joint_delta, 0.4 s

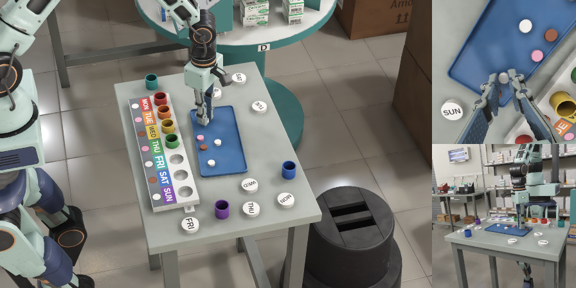R joints -24 45 -22 103 25 36 33, 518 63 33, 0 -1 -100, -71 -71 1, 16. Torso joints 422. Camera 226 -1313 1329, 16 69 -71, 97 -24 -1

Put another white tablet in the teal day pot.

R424435490547472513537499
